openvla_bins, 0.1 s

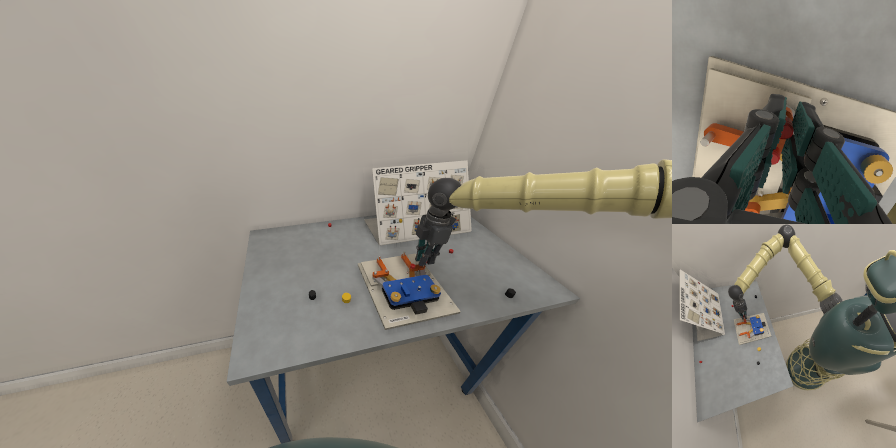R 291 110 728, 0 82 57, 22 55 -80, 10. Base. Camera 576, 0 -82 -57

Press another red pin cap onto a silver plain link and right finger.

127 129 129 128 128 128 0 128 128 128
